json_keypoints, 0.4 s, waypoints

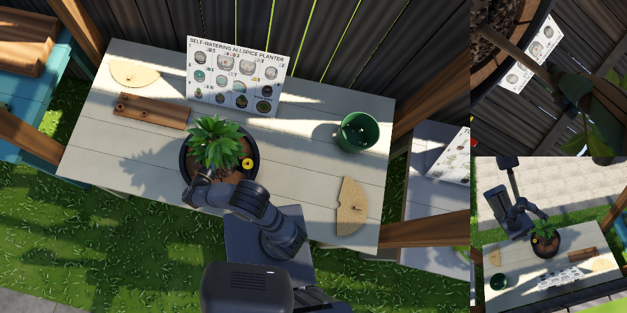R 390 131 293, 32 -94 -13, 95 31 9, 0, tips 54 81 66, 19 39 47, 4 38 45. Base. Camera 36 161 1395, 28 -4 -96, -14 -99 0
{"arm": {"points": [352.3, 243.6, 308.6, 380.7, 127.7, 292.1, 399.7, 133.9, 293.8], "thumb": [53.6, 80.6, 66.4], "index": [19.0, 38.9, 46.7], "middle": [4.1, 38.4, 45.2]}, "base": [0.0, 0.0, 0.000]}

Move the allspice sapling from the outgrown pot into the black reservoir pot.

{"arm": {"points": [348.0, 253.7, 292.0, 376.5, 137.9, 275.6, 395.4, 144.0, 277.3], "thumb": [53.9, 79.9, 67.1], "index": [19.4, 61.2, 85.8], "middle": [4.1, 58.7, 89.4]}, "base": [0.2, 0.0, 0.000]}
